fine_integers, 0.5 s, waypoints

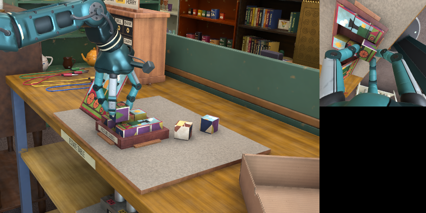R 339 165 97, -3 6 -100, -94 -35 1, 32, tips 0 -44 153, 13 7 153, -12 7 153. Base. Camera 241 -718 406, 23 92 -33, 97 -22 4
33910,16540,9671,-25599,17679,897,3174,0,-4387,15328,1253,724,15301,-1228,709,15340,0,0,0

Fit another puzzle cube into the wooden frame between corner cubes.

34060,16300,9071,-25149,17367,2027,1726,0,-3788,15244,1186,677,15285,-879,538,15199,16,0,-10
